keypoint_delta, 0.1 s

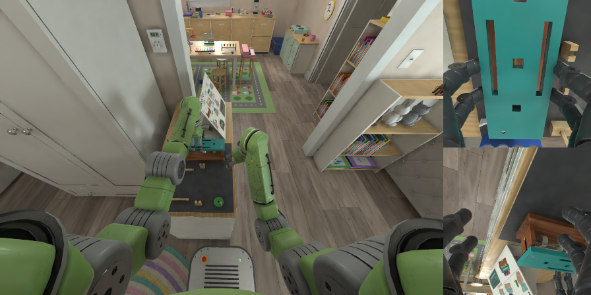R 74 612 402, -13 94 32, -93 0 -36, 100, tips 18 -58 147, 18 58 147, -18 58 147, -18 -58 147. L -132 642 534, 2 100 -1, -1 -1 -100, 73, tips 18 45 147, 18 -44 147, -18 -44 147, -18 45 147. Base. Camera 759, -1 78 62, 100 1 0

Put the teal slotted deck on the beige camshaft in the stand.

R500500500504500502496500498t500499500i500500500m500500500r500500500 L500510500501501515500500486t500470494i500546487m500546487r500453486 B500500500
